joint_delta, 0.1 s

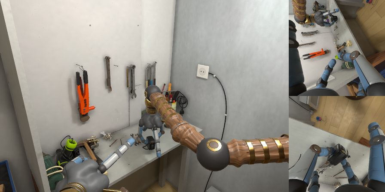R joints -52 78 72 74 -73 -103 -84, 786 -3 80, 0 0 -100, 41 91 0, 28, tips 0 -24 178, 128 0 171, 0 24 177, -123 0 175. L joints 77 39 -37 126 87 -92 20, 601 410 251, 68 -59 -44, -68 -27 -69, 15, tips 0 17 179, 146 0 157, 0 -17 179, -141 0 162. Torso joints 135. Camera 144 607 694, 70 -61 -37, -65 -76 2

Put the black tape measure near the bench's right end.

R500500500500500500500485t500516492i493500504m500477487r494500496 Lt500500500i500500500m500500500r496500496
